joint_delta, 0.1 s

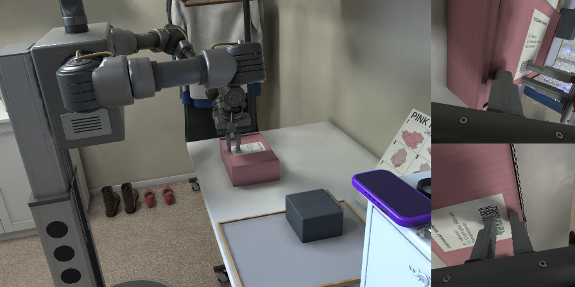R joints 91 2 -107 94 -64 -1 96, 472 27 907, 1 16 -99, -100 7 0, 20. L joints 83 44 -118 105 -15 14 -34, 490 122 906, 4 -78 -62, -7 -62 78, 0. Torso joints 774. Base. Camera 188 -1185 1491, 16 90 -41, 97 -21 -8

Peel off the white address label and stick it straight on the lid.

R521459486418467547466501 L499497499497498499500500 B500500500
